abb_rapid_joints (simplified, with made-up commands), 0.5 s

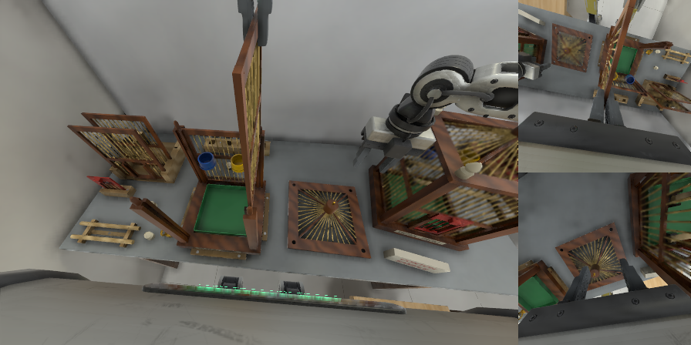R joints 100 60 -108 114 -89 79 64, 400 -258 202, 0 0 -100, -20 -98 0, 54. L joints 149 13 -116 90 -33 87 60, 358 26 481, 0 0 -100, 2 100 0, 5. Torso joints 427. Base. Head 4 55. Camera 112 5 549, 57 4 -82, 7 -100 0
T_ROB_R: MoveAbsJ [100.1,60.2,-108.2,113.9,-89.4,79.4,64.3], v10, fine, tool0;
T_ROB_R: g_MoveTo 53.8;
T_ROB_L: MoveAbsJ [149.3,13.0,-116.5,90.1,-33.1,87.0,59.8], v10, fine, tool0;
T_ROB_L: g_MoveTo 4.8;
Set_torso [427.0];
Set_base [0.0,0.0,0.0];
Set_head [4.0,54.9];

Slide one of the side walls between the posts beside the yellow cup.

T_ROB_L: MoveAbsJ [146.1,13.6,-118.5,98.4,-36.8,77.9,63.0], v150, fine, tool0;
T_ROB_L: g_MoveTo 0.0;
Set_base [-0.2,0.0,0.0];
